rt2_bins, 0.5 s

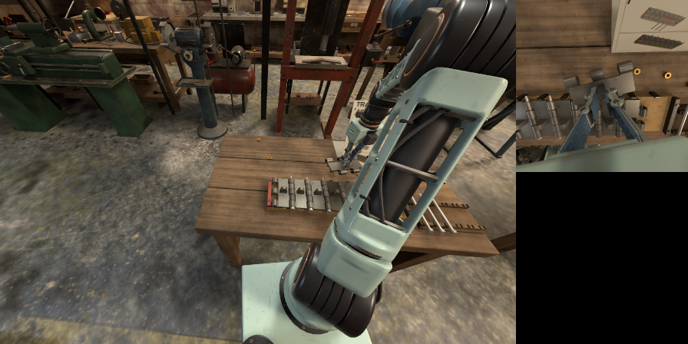R 464 -281 118, 0 0 -100, 8 -100 0, 13. Base. Camera -2 129 641, 64 -5 -77, -8 -100 0

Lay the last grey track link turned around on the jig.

0 96 98 136 128 128 202 255 128 128 128
